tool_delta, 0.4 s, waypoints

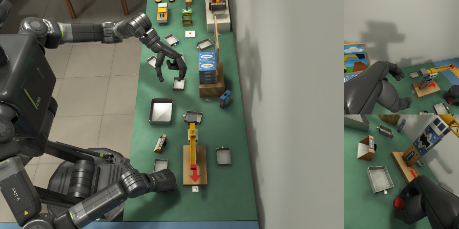R -133 1126 485, 0 100 0, 83 0 55, 18, tips 15 22 124, 15 66 126, 7 45 63, -10 42 56, -22 42 51. L -88 871 795, -2 76 -65, -100 0 2, 50, tips 15 -14 124, 24 -79 125, 6 -79 125, -10 -40 66, -21 -39 60. Base. Camera 1143, -8 81 58, 100 9 0

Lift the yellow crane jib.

R500500423497509508507t500496500i500508500m499499510r500498508l500498506 L500500500500500500501t500500500i500500500m500500500r500499500l500500500 B500500500
